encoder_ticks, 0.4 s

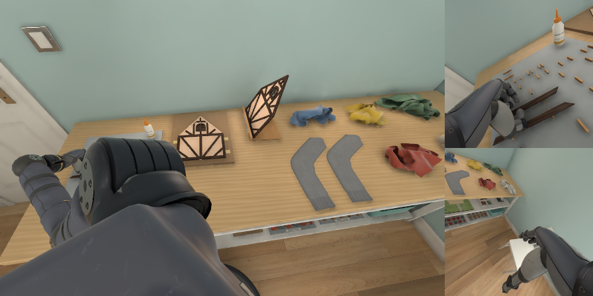R joints 70 122 -48 121 109 -69 6, 324 -487 409, 0 0 -100, 100 0 0, 96, tips 15 -12 123, 21 106 124, 4 106 125, -13 107 122, -28 104 102. L joints -36 19 105 66 65 -70 -44, -104 726 18, 19 -4 -98, -45 -89 -6, 6, tips 18 -32 106, 18 -62 108, 7 -43 74, -10 -40 66, -21 -39 60. Torso joints 747. Base. Head 55 50. Camera 94 63 654, 37 52 -77, 82 -58 0
2846,3435,1501,3421,3284,1269,2114,96,15,-12,123,21,106,124,4,106,125,-13,107,122,-28,104,102,1639,2260,3241,2798,2791,1252,1550,6,18,-32,106,18,-62,108,7,-43,74,-10,-40,66,-21,-39,60,747,0,0,2048,2672,2617

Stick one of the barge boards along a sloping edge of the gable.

2846,3435,1502,3422,3284,1268,2116,96,15,-12,123,21,106,124,4,106,125,-13,107,122,-28,104,102,1645,2259,3237,2789,2789,1263,1541,6,18,-32,106,18,-62,108,7,-43,74,-10,-41,65,-21,-39,59,746,0,0,2048,2670,2617
